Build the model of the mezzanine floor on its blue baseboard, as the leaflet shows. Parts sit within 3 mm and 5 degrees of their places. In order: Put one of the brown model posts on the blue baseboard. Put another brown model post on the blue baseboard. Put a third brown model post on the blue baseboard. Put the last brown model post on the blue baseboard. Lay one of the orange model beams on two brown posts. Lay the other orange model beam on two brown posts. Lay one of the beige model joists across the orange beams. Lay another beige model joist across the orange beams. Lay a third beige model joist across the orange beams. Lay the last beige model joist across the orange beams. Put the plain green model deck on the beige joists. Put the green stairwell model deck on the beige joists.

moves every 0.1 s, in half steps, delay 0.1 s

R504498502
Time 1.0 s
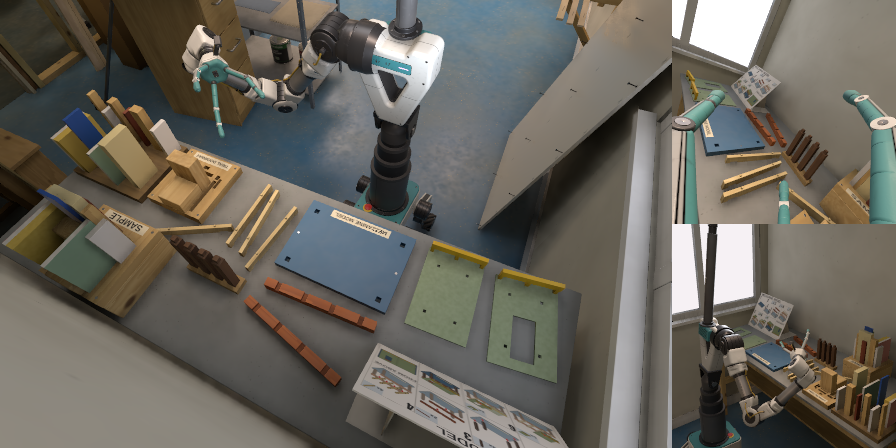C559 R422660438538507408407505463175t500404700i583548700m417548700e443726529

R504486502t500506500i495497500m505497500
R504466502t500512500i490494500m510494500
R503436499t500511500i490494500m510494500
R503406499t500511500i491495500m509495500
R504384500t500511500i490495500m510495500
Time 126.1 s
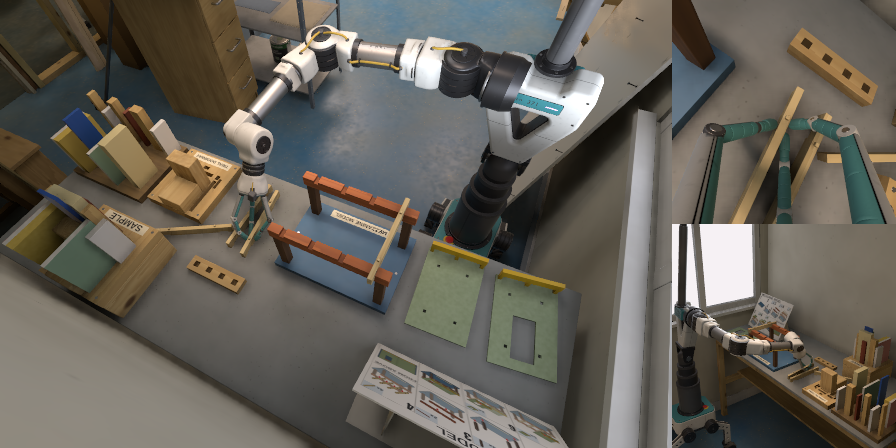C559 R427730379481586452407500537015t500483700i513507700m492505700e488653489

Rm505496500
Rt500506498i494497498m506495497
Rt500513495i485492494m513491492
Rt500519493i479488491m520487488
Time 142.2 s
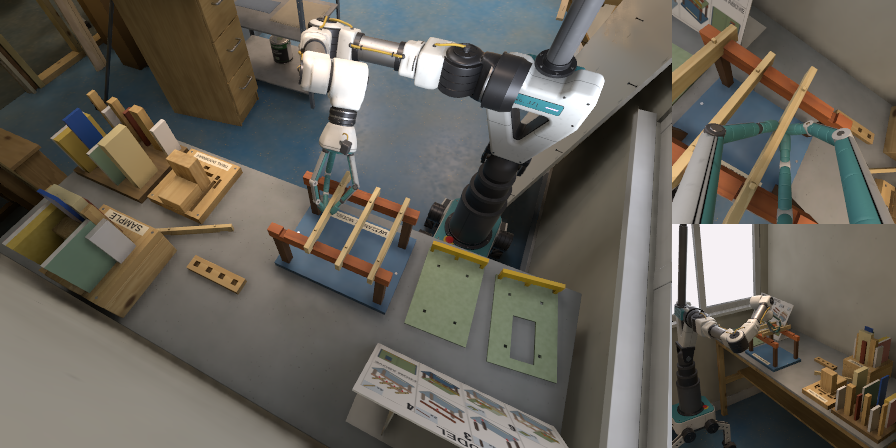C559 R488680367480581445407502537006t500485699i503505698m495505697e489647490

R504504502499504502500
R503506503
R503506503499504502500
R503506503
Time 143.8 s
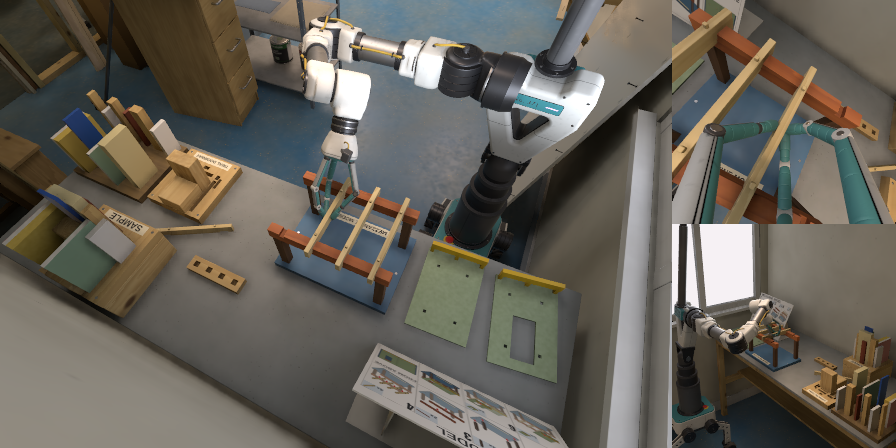C559 R488686367477580445408501540006t500485699i504505698m495505697e490648492

Rt500514495i490488494m508492496
Rt500505499i497495499m503497499
Rt500499500i501500500m499500500
Rt500499500i501500500m499500500
Rt500499500i501501500m498501500
Rt500498500i502501500m498501500
Rt500495500i507503500m493503500
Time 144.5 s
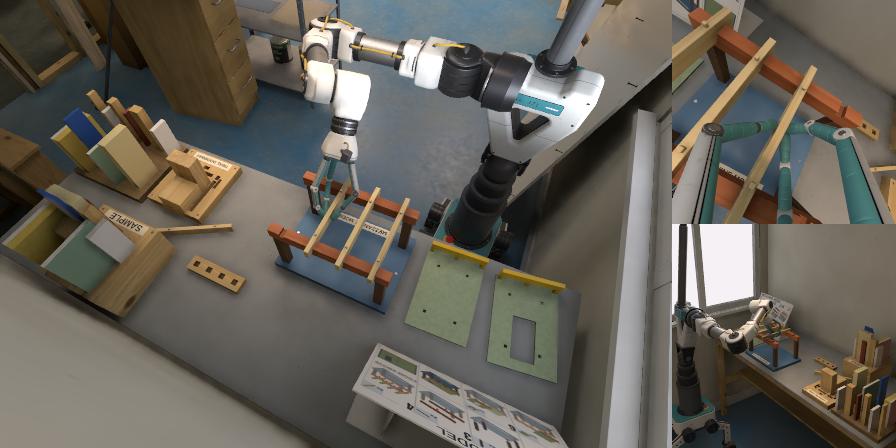C559 R488686367478581445408501540011t500482699i506507698m492506697e490648492

Rt500495500i511504500m492503501
Rt500498500i509503501m493503502
Rt500501500
Rt500502500i502500501m498501501
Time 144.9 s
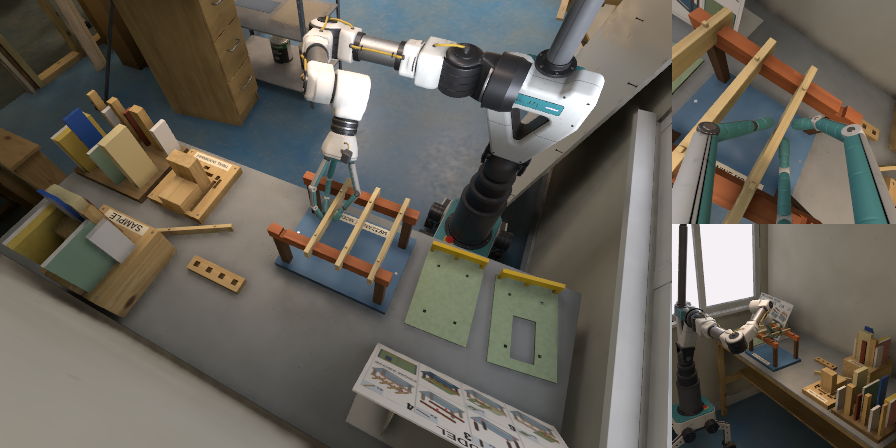C559 R488686367478581445408501540027t500479699i517510699m484510699e490648492

hold
Rm499500500
Rm499500500
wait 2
R505480504t500499500i501501500m499501500
R507460510
R505442513500502500500m499500500
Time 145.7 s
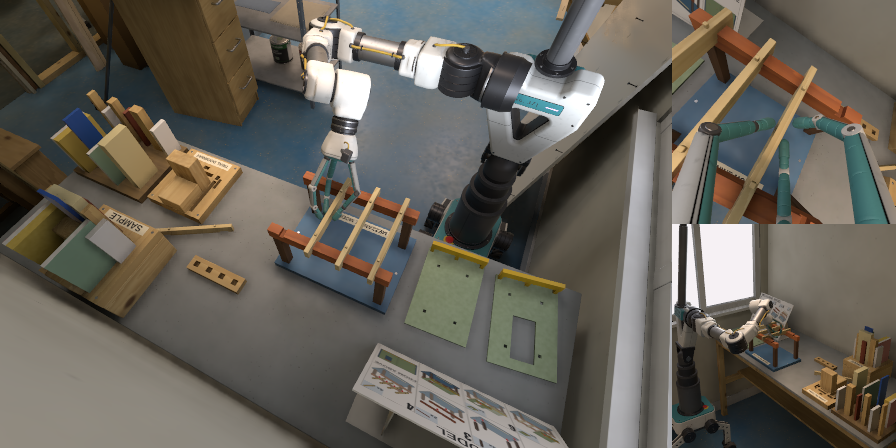C559 R488685368478581445408501540029t500479699i518511700m482511699e490648492

R499436517500506500500
R474446519500512500500
R444462521500518500500
R410484523500526500500
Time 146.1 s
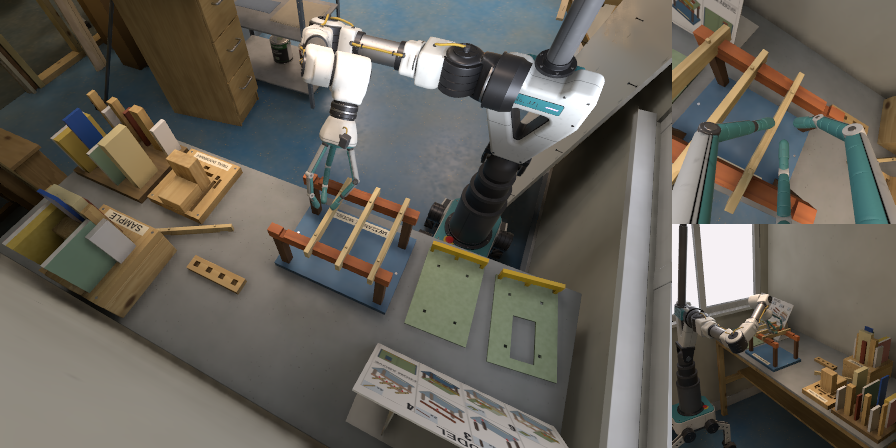C559 R486677370476581446410501543030t500479699i518511700m481510699e489647491

R388504524500532500500
R375522522499538502500
R371530522499540502500
R370538520501542503500
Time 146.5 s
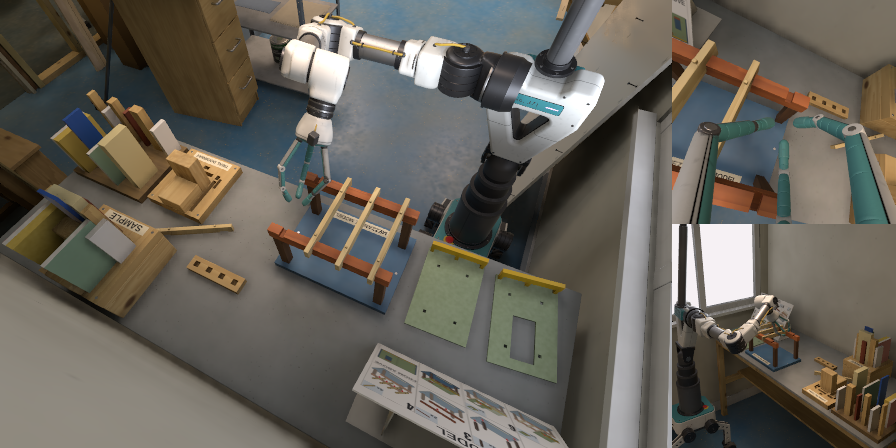C559 R468677374467581451418502558030t500479699i518511700m481510699e490647493

R368540519501544503500
R369544517501544503500
R372546516501544503500
R372548516501544503500
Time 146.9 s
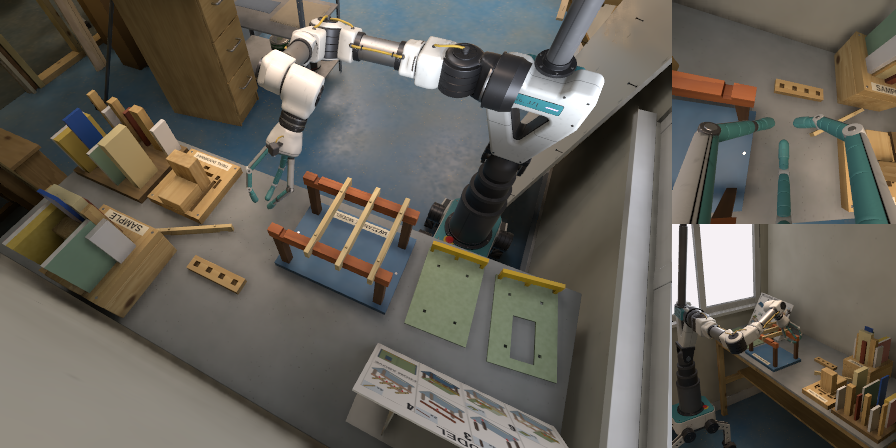C559 R445684378456581460434501575030t500479699i518511700m481510699e490648492

R373550514499546502500
R373552514498546504500
R373554512500544504500e482506452
R375556513500544504500
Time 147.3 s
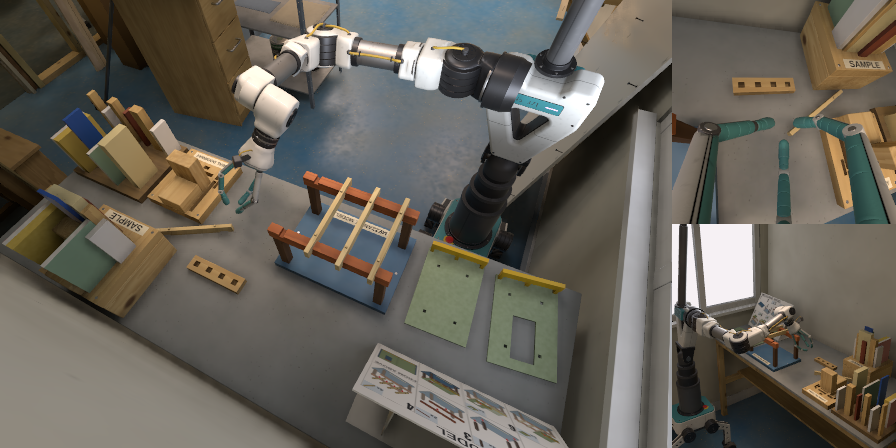C559 R421694381447580474457501590030t500479699i518511700m481510699e487650485

R375558513501542503500
R378562512501542503500
R380566511501540503500
R390574509501538503500
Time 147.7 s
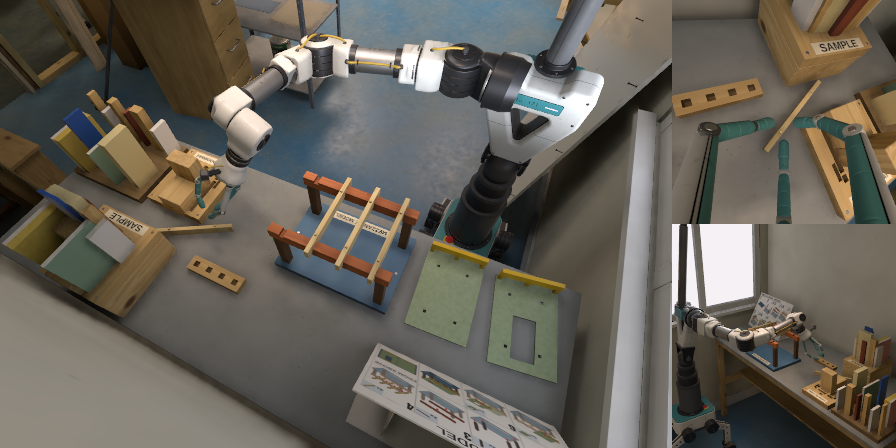C559 R401704384442580487479500598030t500479699i518511700m481510699e483652474

R402578508501534503500
R428572504499524502500
R454560503
R479538502499506502500
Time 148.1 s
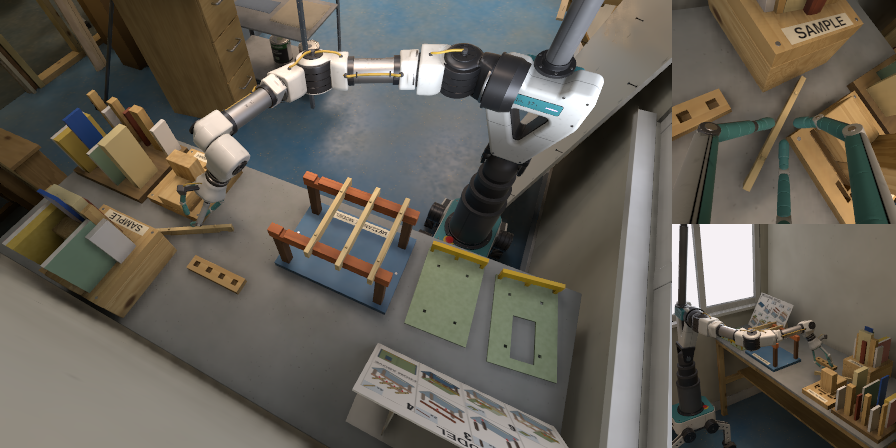C559 R387717386441580497494500600030t500479699i518511700m481510699e482655463

hold
hold
hold
hold
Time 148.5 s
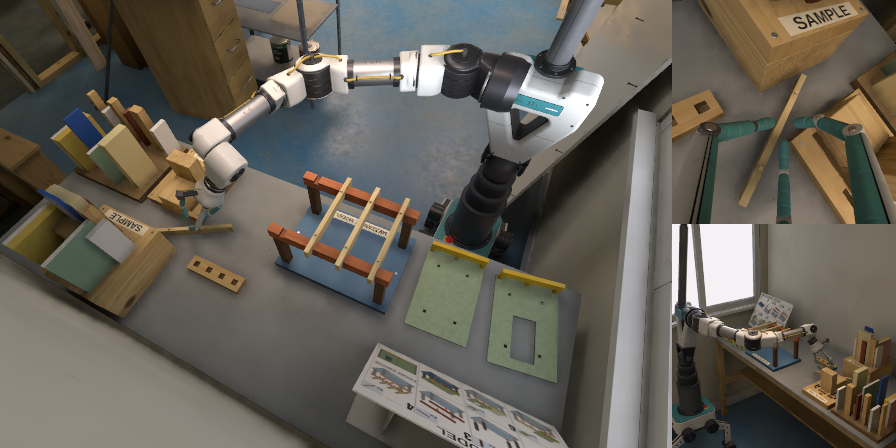C559 R386719386440580497495500600030t500479699i518511700m481510699e482656462

hold
hold
hold
R502494501
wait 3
R499512502
R495528502
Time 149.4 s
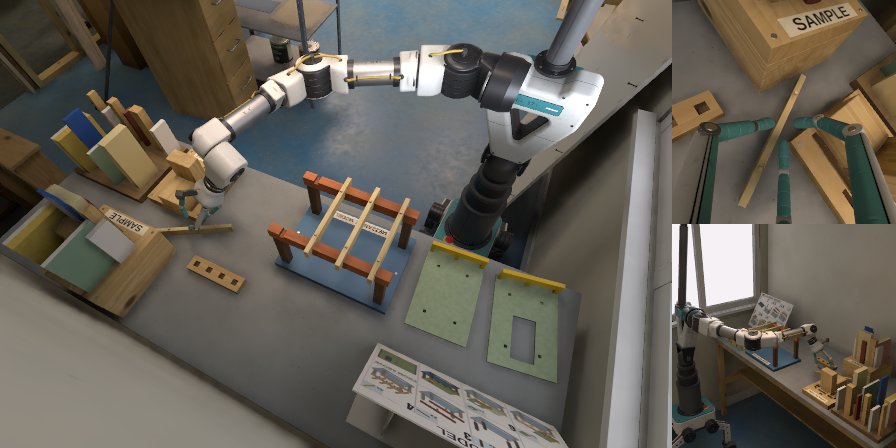C559 R385719386440580497495500600030t500479699i518511700m481510699e482656462

R491542500
R489544499
R489540499
R491534500
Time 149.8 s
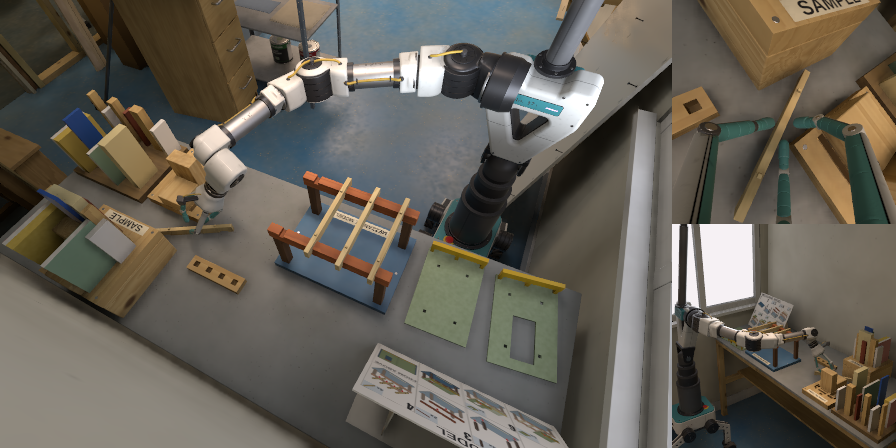C559 R384726386440580497495500600030t500479699i518511700m481510699e482658460

R495522502
hold
hold
Rt500502500i497498500m502499500
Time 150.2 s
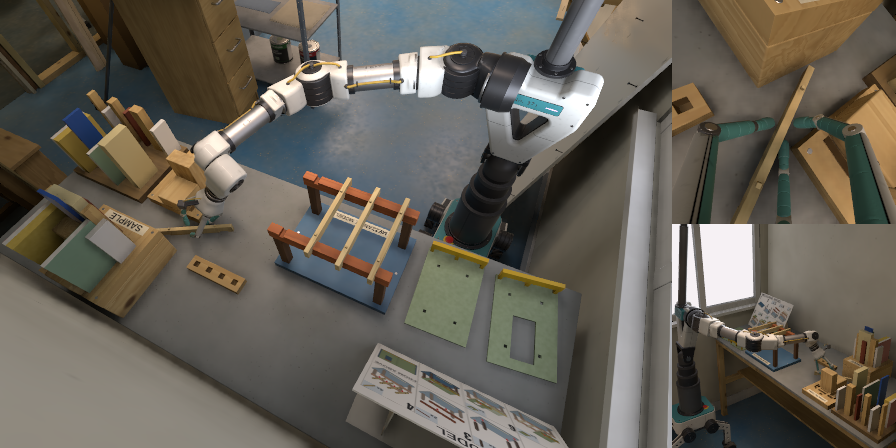C559 R382730386440580497495500600030t500479699i518511700m482510699e482659459

Rt500504500i496497500m504498500
Ri496497500m504498500
Rt500504500i495497500m504498500
Rt500504500i495497500m504498500
Rt500504500i495497500m504498500
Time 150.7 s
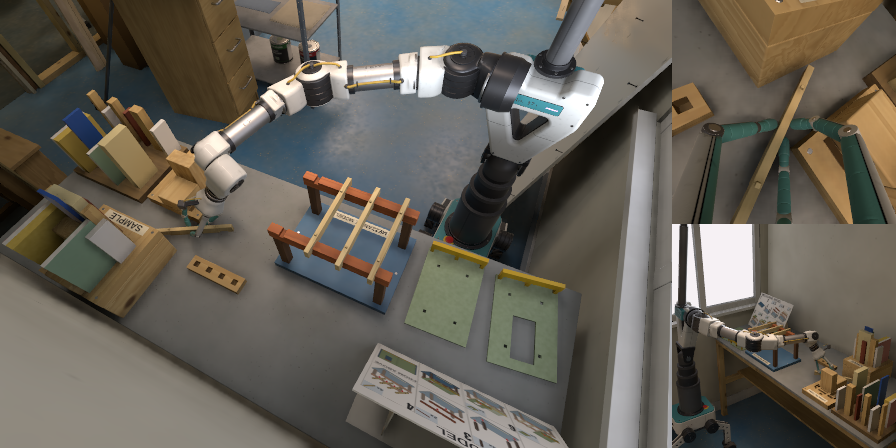C559 R382730386440580497495500600018t500484699i512507700m486508699e482659459

Rt500499500i500499500m504497500
Rm504497500
Rm505497500
Rm505497500
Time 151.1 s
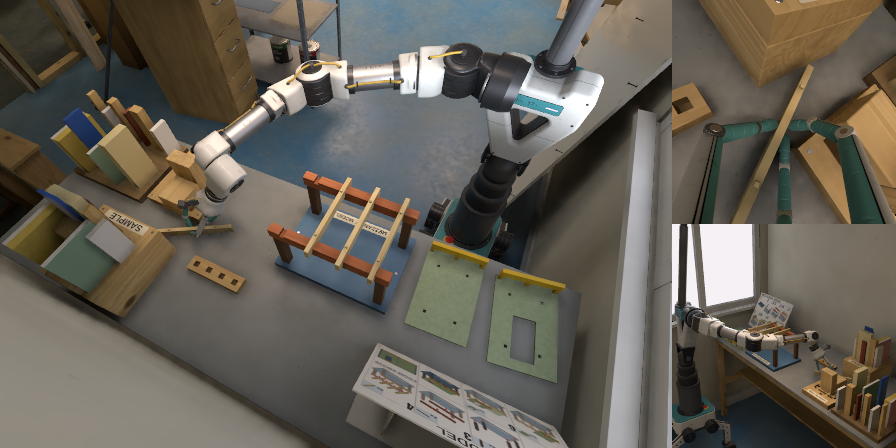C559 R382730386440580497495500600015t500483700i511506700m490506700e482659459

Rm505496500
Rt500504499i495497498m504496498
Rt500511496i486493494m511492494
Rt500518494i480489491m518488490
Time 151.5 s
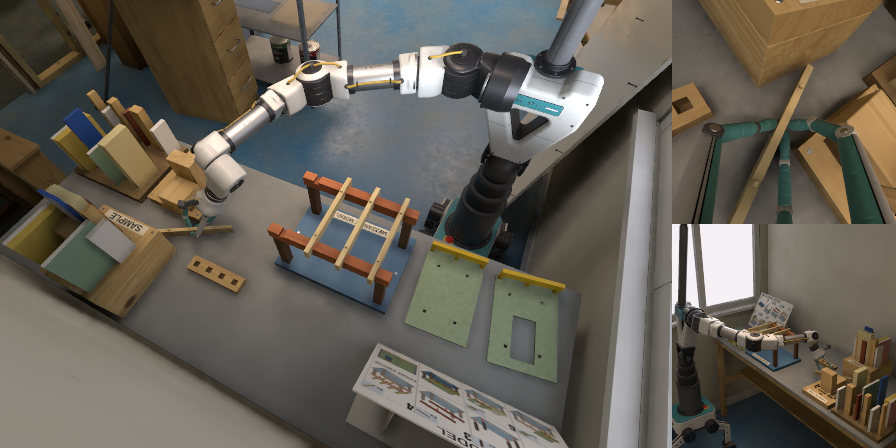C559 R382730386440580497495500600010t500483699i509505699m495504700e482659459

Rt500519493i483489492m518486490
Ri485489493
Ri485488493m517485490
Rt500517494
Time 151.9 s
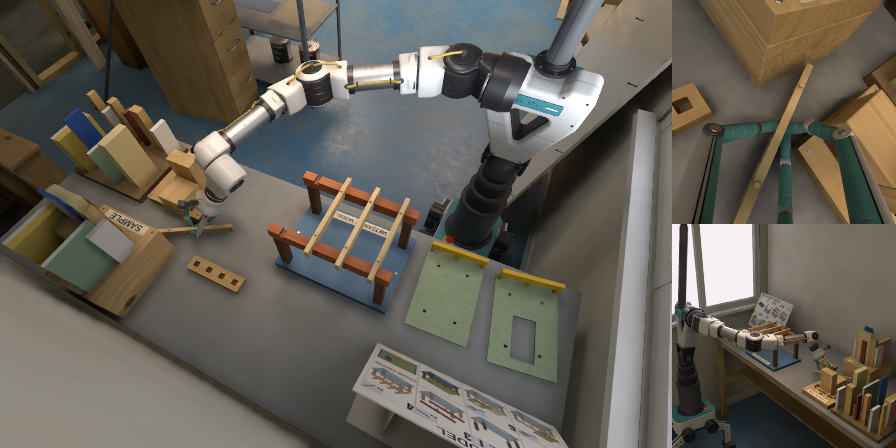C559 R382730386440580497495500600005t500485698i505504697m497504699e482659459

Ri486488493
hold
hold
R504478502i486487493m516484490
R507456503500498500500
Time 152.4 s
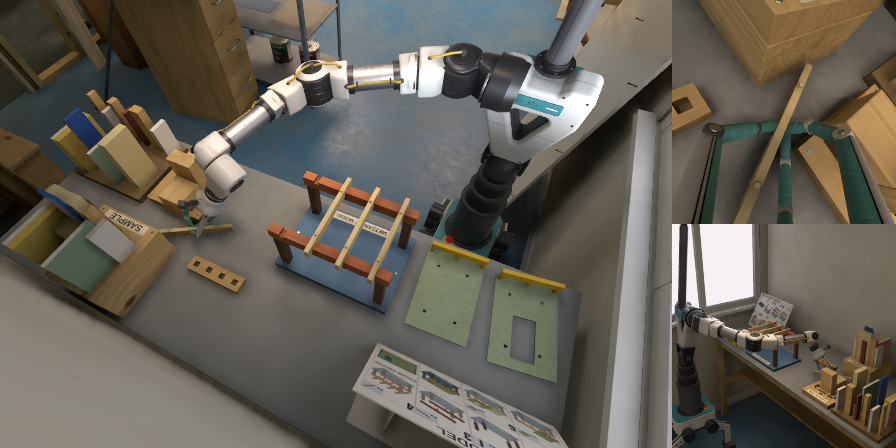C559 R382730386440580497495500600005t500485698i505504698m497504699e482659459

R524430511499490502500
R546416519500482500500
R573408529500472500500i487487493m515483491
R592404533498466499500
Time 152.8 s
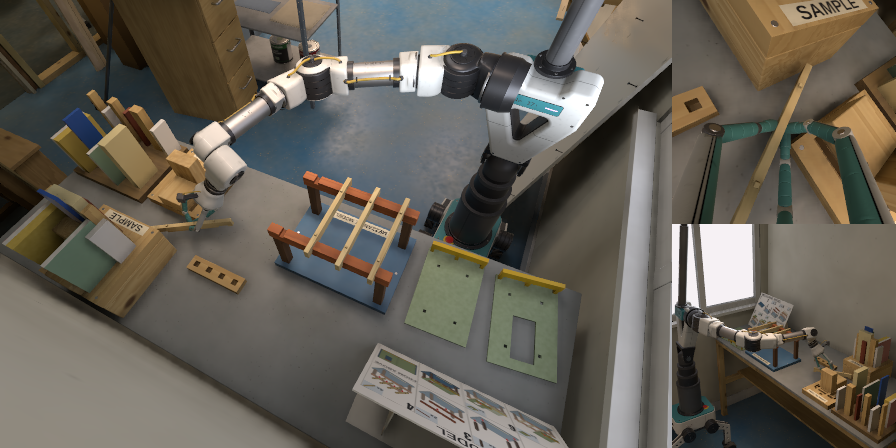C559 R385722387440580495491500600005t500484699i505503698m497504698e482657464

R608408534498462499500
R616410531498460499500
R622414523498458499500
R624418517499458497500i488487494m514483491
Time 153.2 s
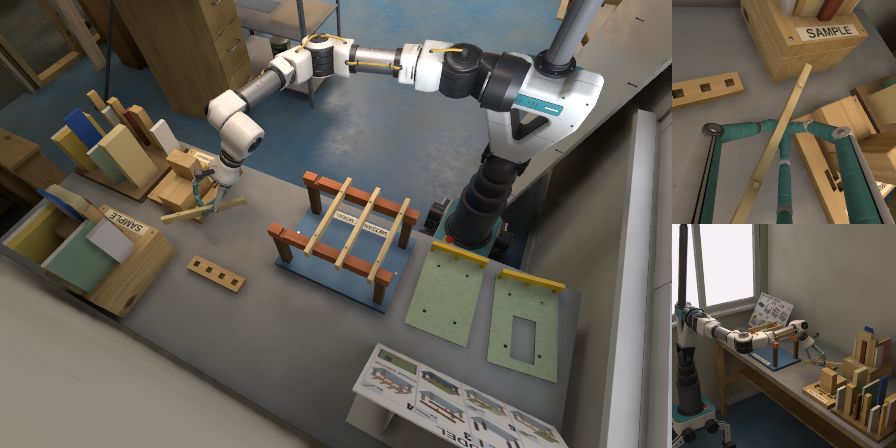C559 R400707391442579482472501596005t500484699i505503697m497503698e486652482

R625420511499456497500
R626422507499456497500
R625424500501456498500
R626426494501456498500i489487494m514483491
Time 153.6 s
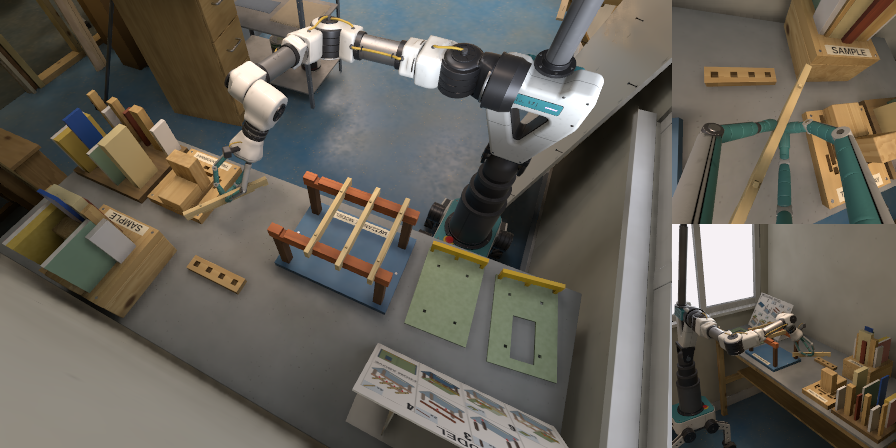C559 R422693392449579467448502585005t500483699i505503698m496503698e493648499

R627428488499456497500
R627432481499456497500
R626434474499458497500
R626440465499458497500i490487494m513483491
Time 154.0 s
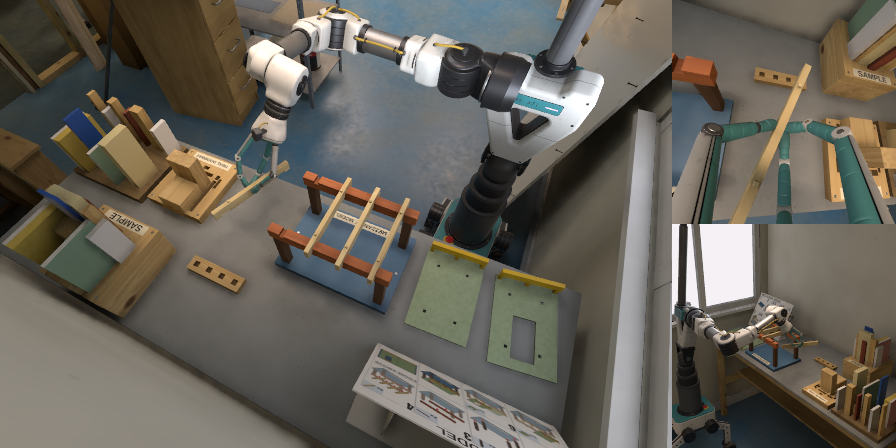C559 R442683389458580456429502571005t500483699i505502698m496503698e496647504

R625448458499460497500
R620456454499462497500
R601476456501470498500
R580498460500476500500t500519493i491487494m512482491
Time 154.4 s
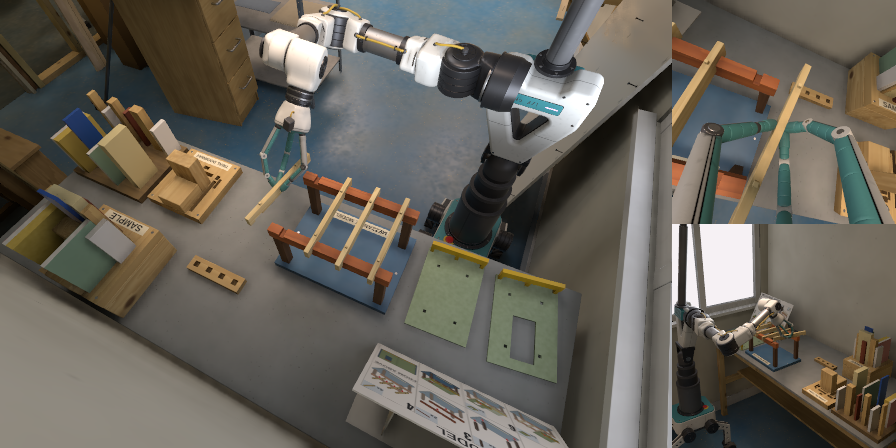C559 R459676383468580449417503556005t500483699i505502698m496503698e495647503

R552520473500484500500
R528532486498490499500
R513528495i492488495m511483492
hold
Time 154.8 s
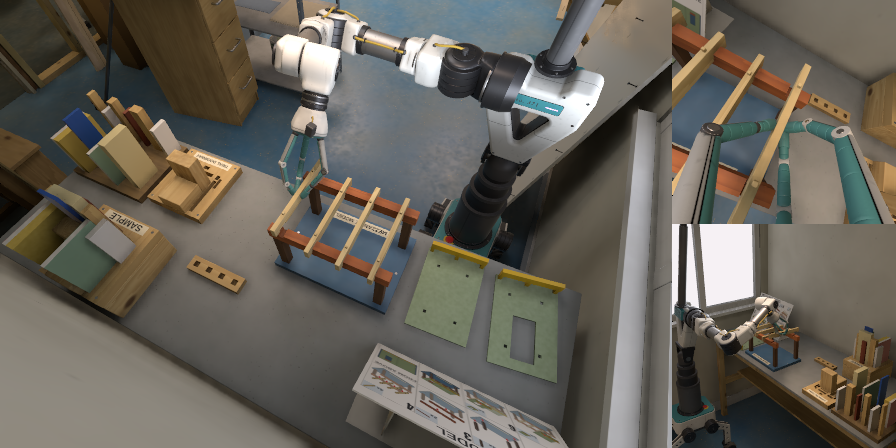C559 R470678377474580446412503547005t500483699i505502697m496502698e494647501

hold
hold
hold
Ri493487495
R501500503
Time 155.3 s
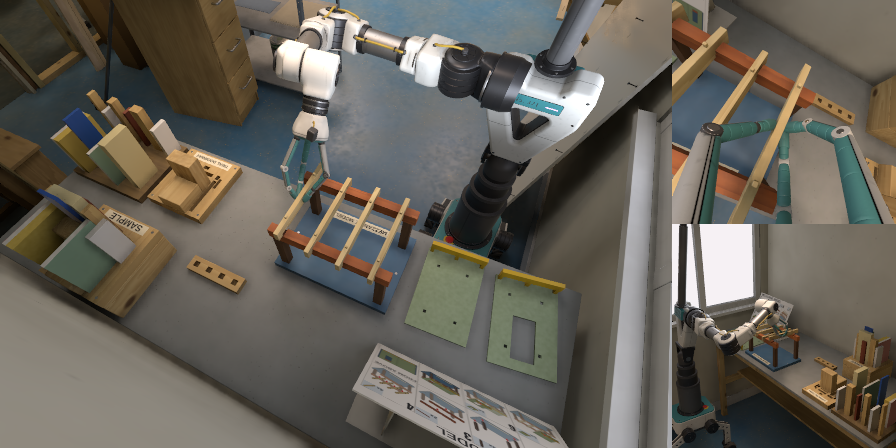C559 R470680377475580445411504546005t500483699i506502698m496502698e495647502

R501504503497498501500
R498506504
R499508502497498503500
R501508503
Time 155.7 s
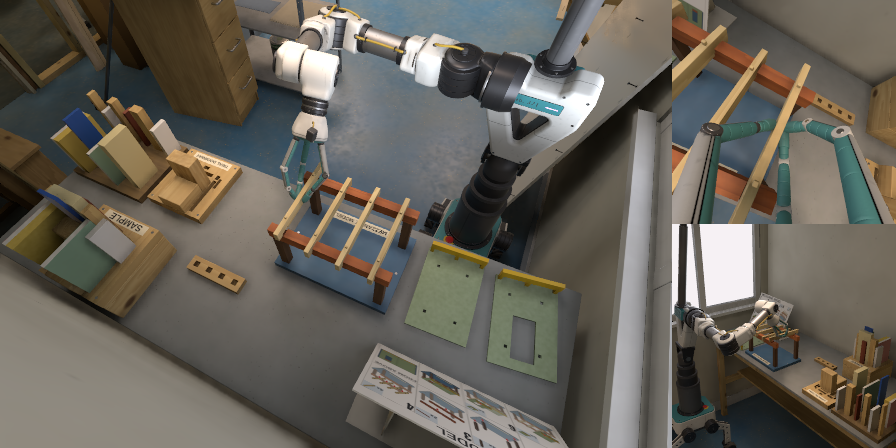C559 R469681377475579444411504545005t500482699i506502698m496502698e496647503

R502508501
R504508502
R504508500
R504508500
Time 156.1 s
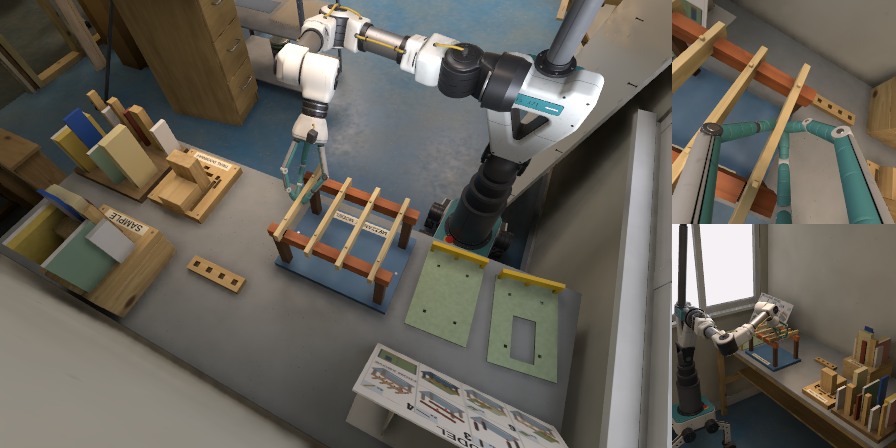C559 R469683377474578443411503545005t500482699i506502698m496502698e496647504

R504508500
R502510501
R502512501
R502512501
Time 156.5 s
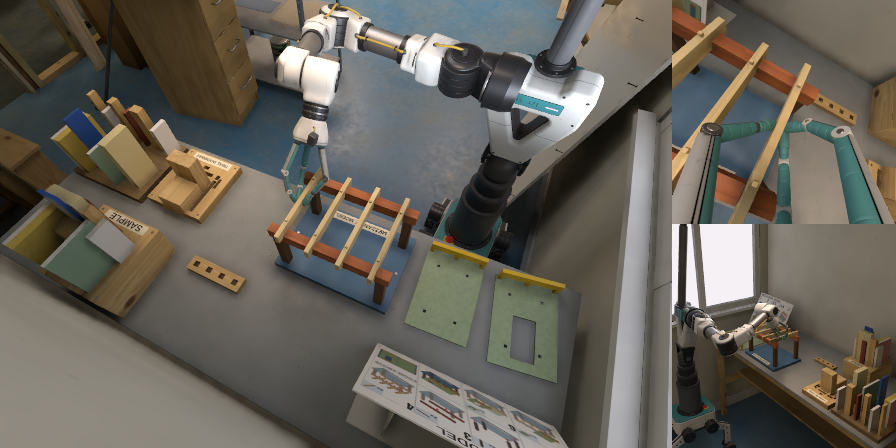C559 R469684377474578444411503545006t500482699i506502698m496502698e496647505

R504510502
R504508502
hold
R504500500
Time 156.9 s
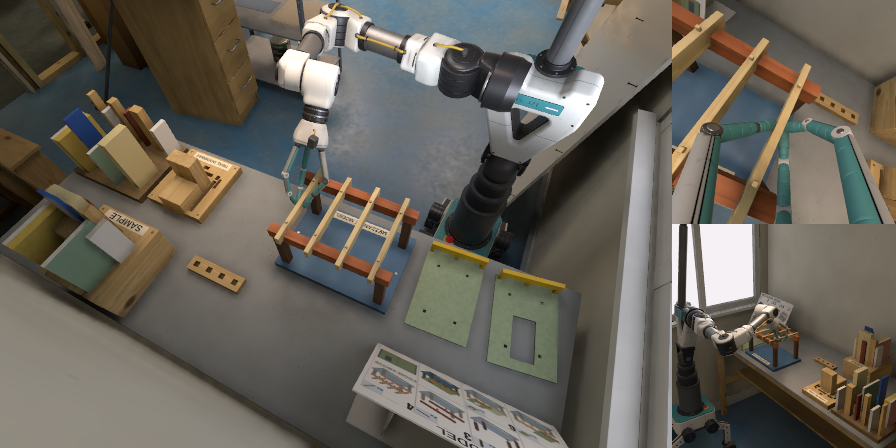C559 R469686378474578443411503545005t500482699i506501698m497502698e497646505

Rt499521493i494487496
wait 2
Rt500511497i497493498m505492497
Rt500499500i499500500m500499500
Ri501500500m499500500
Rt500499500i501500500m499500500
Rt500499500i502500500m498501500
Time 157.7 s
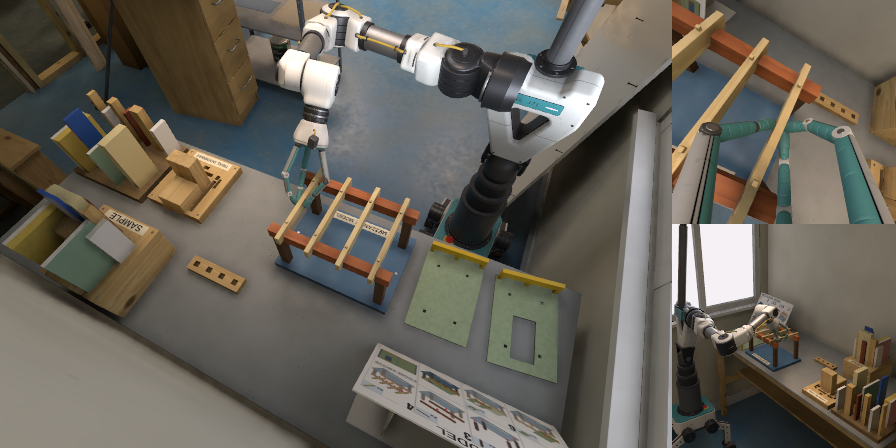C559 R469686378474578443411503545009t500480699i507503698m496503699e497646505

Rt500498500i502501500m497501500
Rt500495500i510506500m490505500
Ri509506501m489506500
Rt500499500i506505501
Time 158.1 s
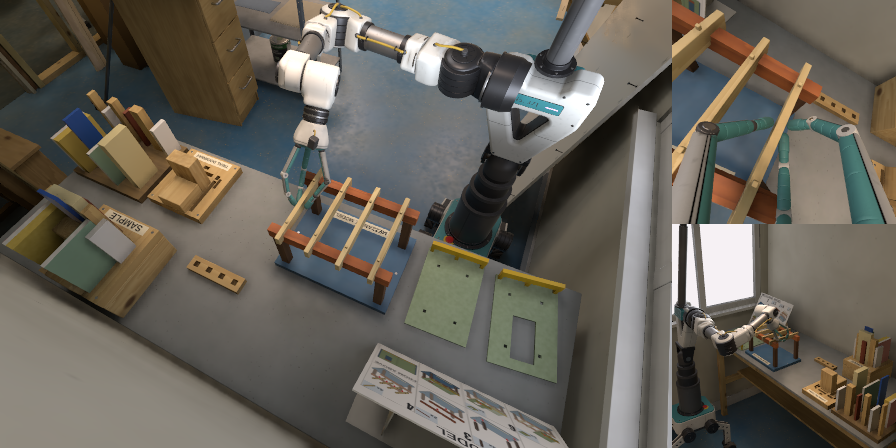C559 R469686378474578444411503545026t500475699i516508698m486508699e497646505

Rt500502501i502502501m496502501
Rt500503501
Rt500503500
hold
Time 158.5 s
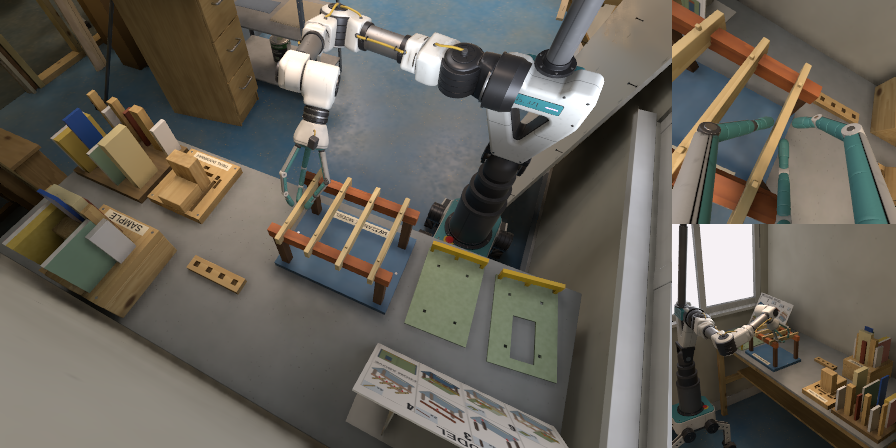C559 R469686377474578444411503545028t500479699i517510699m482510700e497646505

hold
R505478504t500498500i503502500m497502500
R507458508
R514438513502496501500
R525430513504490500500
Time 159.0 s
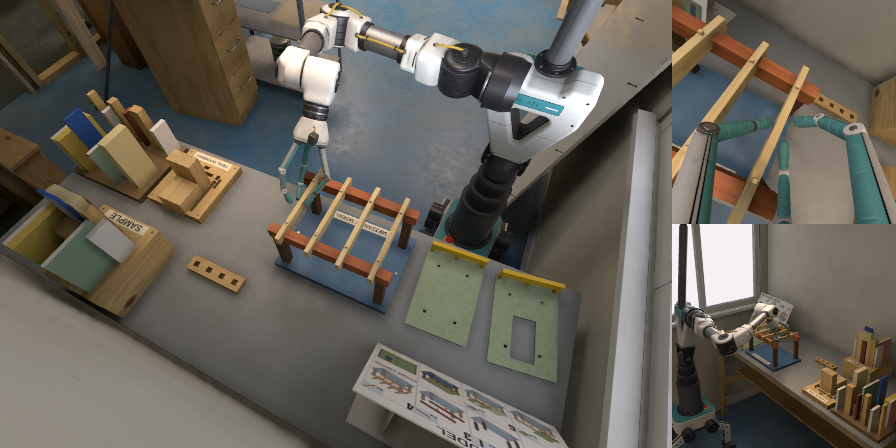C559 R470683378474578443411503545033t500477700i520511699m480511700e497646505

R553432509510482502500
R585438501514472504500
R614452495519464506500
R630466489521460507500
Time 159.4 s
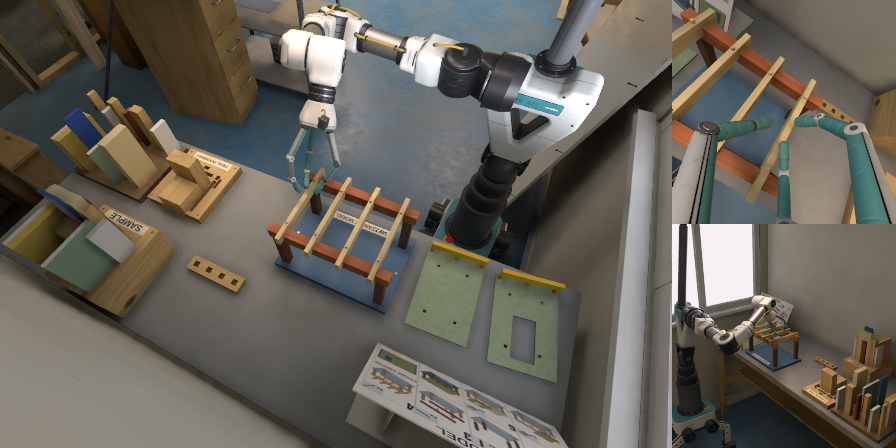C559 R481672379480582446406499533034t500477700i520512699m479512700e494646500

R636478485522456510500
R636488485522456510500
R635494485521454512500
R633498484521454512500e467494404
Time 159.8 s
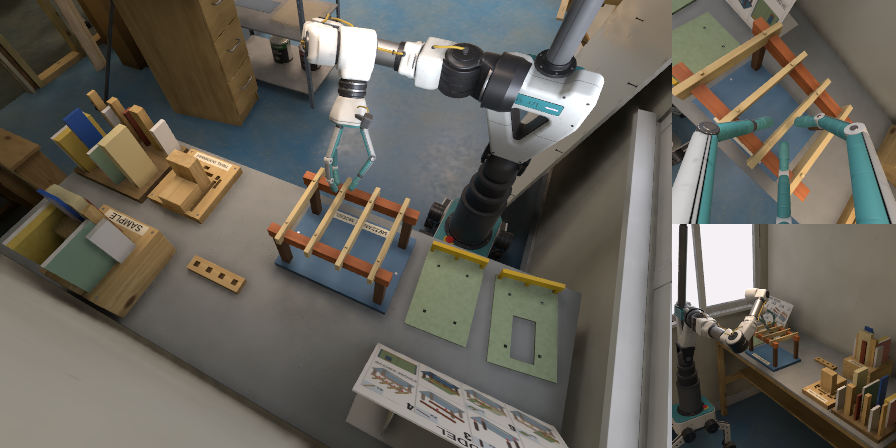C559 R502670377488587452401491509034t500477700i520512699m479512700e487647487

R631502483520454514500e471490395
R629506482519456515500
R629510482517456516500
R627514481516456518500
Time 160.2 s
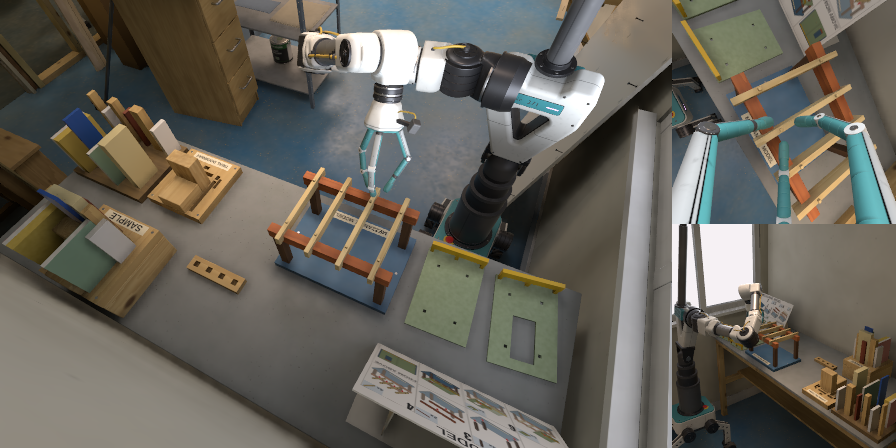C559 R523672374492591459403484484034t500477700i520511699m479512700e482646467

R626518480516454518500
R626522480513454519500
R626526480513454519500e512468367
R624532480511456520500e524456370
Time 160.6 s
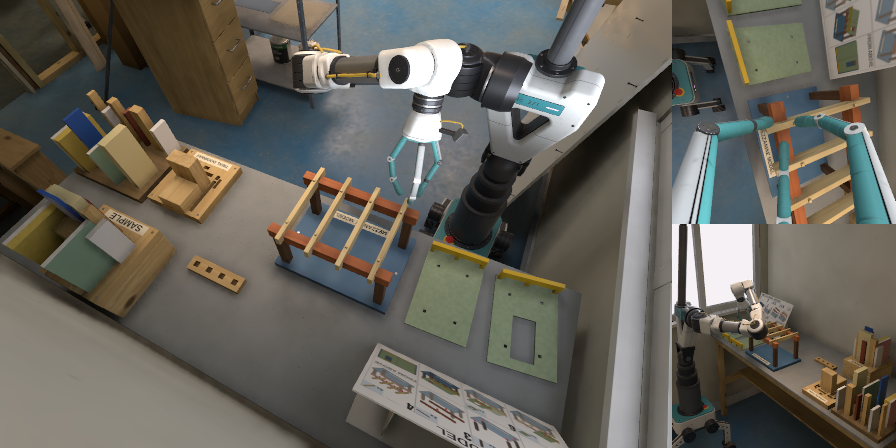C559 R542675371492593464412476459034t500477700i520512699m479512700e482643443

R624538480510456522500e530452371
R622548479508456521500e541448376
R618558477508454521500e549462373
R612572476505454522500e558476373
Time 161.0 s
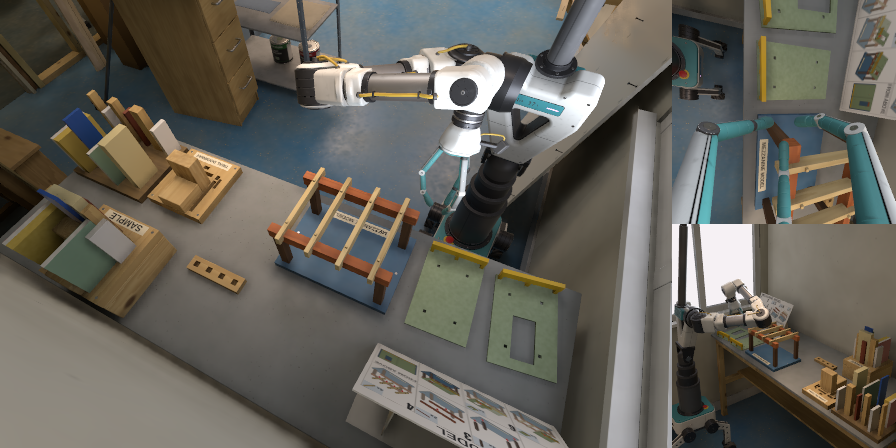C559 R559682368489594466426470440034t500477700i520512699m479512700e486636426

R601588476505454522500
R587604474503456523500
R566614475502458521500
R546618477500462520500
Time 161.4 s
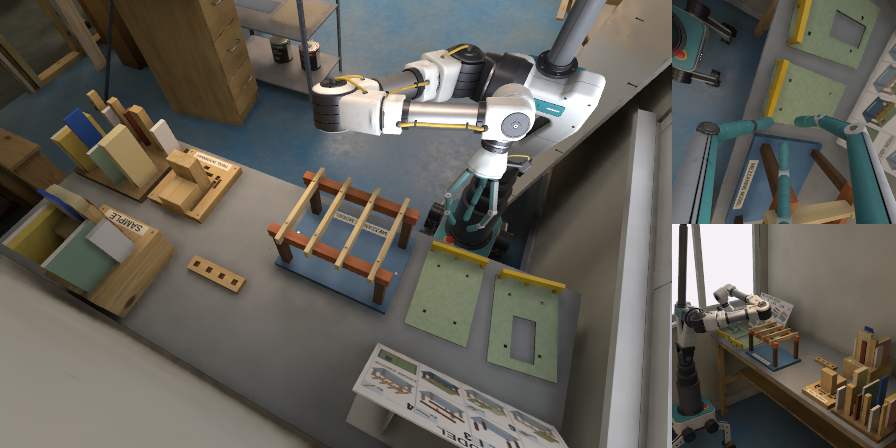C559 R575698363485593466450463422034t500477700i520512699m479512700e499635399

R524602482498470514500
R510580487498480508500
R503548493
R503524497
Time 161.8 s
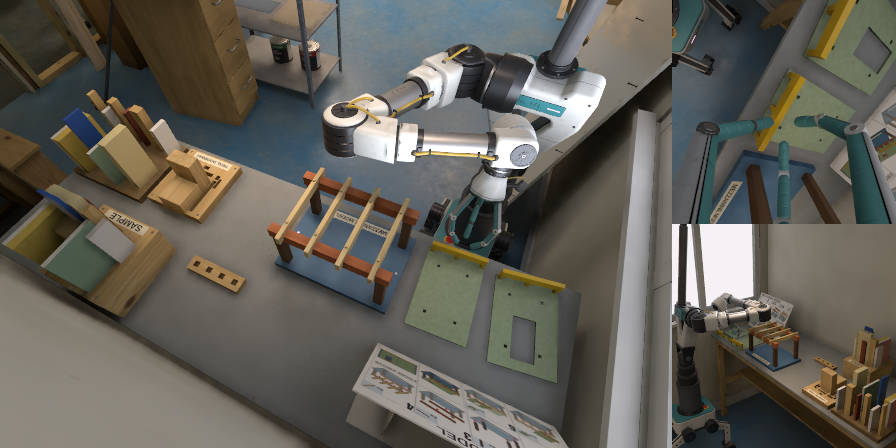C559 R578713360484592463463460416034t500477700i520512699m479512700e501643394

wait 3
R502498501
hold
hold
R500500500
